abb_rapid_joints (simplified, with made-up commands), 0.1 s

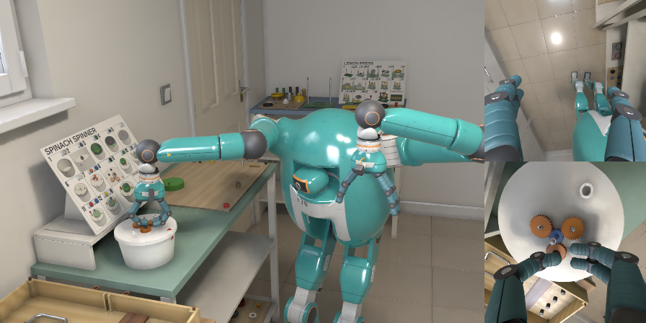R joints 126 -2 111 80 80 86 -13, 577 -339 117, 5 -8 -100, -78 62 -9, 11, tips 0 -13 126, 12 14 130, -12 14 130. L joints 109 86 -57 117 -64 105 -28, 389 260 234, 0 0 -100, 0 -100 0, 126, tips 0 75 145, 12 -74 147, -12 -74 147. Torso joints 433. Base. Camera 1535 647 775, -78 -52 -33, -54 84 -5
T_ROB_R: MoveAbsJ [126.0,-2.1,110.7,80.4,80.3,86.0,-12.8], v10, fine, tool0;
T_ROB_R: g_MoveTo 10.7;
T_ROB_R: Set_thumb [0.0,-13.5,126.2];
T_ROB_R: Set_index [11.5,14.4,130.4];
T_ROB_R: Set_middle [-11.5,14.3,130.3];
T_ROB_L: MoveAbsJ [109.0,86.5,-56.7,117.4,-64.1,105.3,-28.3], v10, fine, tool0;
T_ROB_L: g_MoveTo 126.1;
T_ROB_L: Set_thumb [0.0,75.1,145.5];
T_ROB_L: Set_index [11.5,-74.0,146.6];
T_ROB_L: Set_middle [-11.5,-74.0,146.6];
Set_torso [433.2];
Set_base [0.0,0.0,0.0];

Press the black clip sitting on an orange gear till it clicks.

T_ROB_R: MoveAbsJ [125.3,-2.1,111.3,80.2,80.6,85.9,-12.7], v80, fine, tool0;
T_ROB_R: g_MoveTo 13.6;
T_ROB_R: Set_thumb [0.0,-16.5,131.0];
T_ROB_R: Set_index [11.5,14.2,130.2];
T_ROB_R: Set_middle [-11.5,14.1,130.3];
T_ROB_L: MoveAbsJ [109.2,86.3,-56.6,117.1,-64.1,105.5,-28.3], v30, fine, tool0;
Set_torso [432.3];
